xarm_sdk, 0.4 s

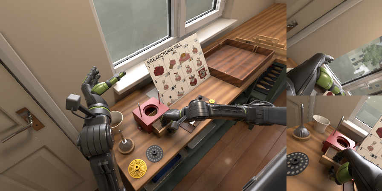R 442 -24 41, 1 17 -99, 99 11 3, 28, tips 15 25 124, 24 68 125, 6 68 125, -10 43 55, -22 42 50. L 528 147 416, 50 -86 14, -87 -49 10, 96, tips 15 12 123, 21 -106 124, 4 -106 125, -13 -107 122, -28 -104 102. Base. Camera 109 237 682, 66 -31 -69, -54 -83 -13
right.set_servo_cartesian([442.2, -24.1, 40.8, 178.4, -9.6, 96.3])
right.set_gripper_position(247)
right.move_thumb(15.0, 25.3, 124.2)
right.move_index(23.6, 68.1, 124.7)
right.move_middle(5.6, 68.4, 124.7)
right.move_ring(-9.7, 43.2, 55.4)
right.move_little(-22.0, 41.9, 50.4)
left.set_servo_cartesian([528.4, 147.1, 416.0, 34.7, -80.2, 84.9])
left.set_gripper_position(850)
left.move_thumb(15.0, 12.0, 123.1)
left.move_index(21.1, -105.6, 124.2)
left.move_middle(4.0, -106.2, 125.3)
left.move_ring(-12.6, -106.9, 121.5)
left.move_little(-28.1, -104.4, 102.2)
base.move(0.0, 0.0, 0.0)

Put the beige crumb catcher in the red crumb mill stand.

right.set_servo_cartesian([442.2, -22.6, 45.6, 175.8, -9.2, 96.8])
right.set_gripper_position(336)
right.move_thumb(14.8, 19.1, 124.3)
right.move_index(23.8, 74.0, 124.8)
right.move_middle(5.7, 74.3, 124.9)
right.move_ring(-9.9, 42.9, 55.6)
right.move_little(-21.6, 41.9, 50.5)
left.set_servo_cartesian([528.8, 147.1, 415.8, 34.4, -80.2, 85.2])
